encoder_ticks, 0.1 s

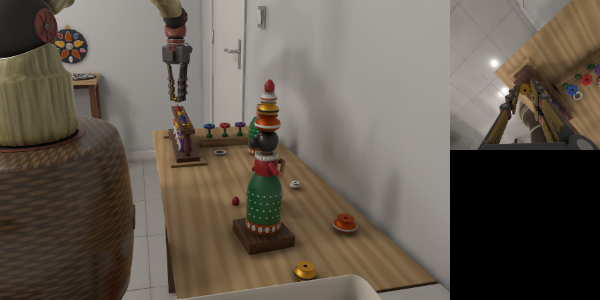R joints -65 52 17 49 0 63 -167, 355 708 157, -1 -4 -100, 79 -61 1, 26. Torso joints 257. Camera 238 -721 450, 19 92 -34, 98 -20 1
1303,2642,2247,2609,2045,2766,153,26,257

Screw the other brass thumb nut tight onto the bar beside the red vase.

1303,2641,2248,2610,2046,2762,152,17,257
